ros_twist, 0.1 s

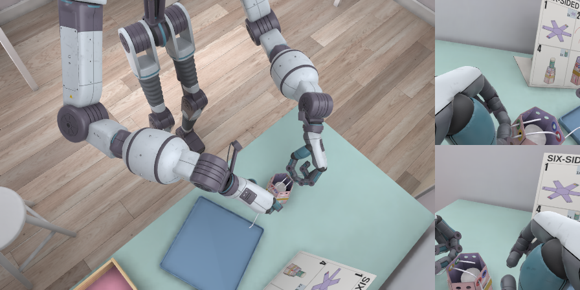R 709 -104 915, -3 49 -87, 99 15 5, 4, tips 24 40 133, 27 76 135, 9 54 93. L 711 27 868, 2 -72 -69, -99 -12 9, 0, tips 24 -50 133, 28 -65 134, 9 -55 79. Base. Camera 880 -490 1932, -34 32 -88, 60 80 6

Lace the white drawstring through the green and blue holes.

right_twist: {linear: {x: 0.000, y: 0.000, z: 0.000}, angular: {x: 0.00, y: 0.00, z: 0.00}}
right_gripper: {position: 0.005}
right_thumb: {thumb_x: 0.000, thumb_y: 0.000, thumb_z: 0.000}
right_index: {index_x: 0.000, index_y: 0.000, index_z: 0.000}
right_middle: {middle_x: 0.000, middle_y: 0.000, middle_z: 0.000}
left_twist: {linear: {x: 0.012, y: 0.000, z: -0.007}, angular: {x: -0.12, y: -0.01, z: -0.17}}
left_gripper: {position: 0.000}
left_thumb: {thumb_x: 0.000, thumb_y: 0.000, thumb_z: 0.000}
left_index: {index_x: 0.000, index_y: 0.000, index_z: 0.000}
left_middle: {middle_x: 0.000, middle_y: 0.000, middle_z: 0.000}
cmd_vel: {linear: {x: 0.000, y: 0.000}, angular: {z: 0.00}}
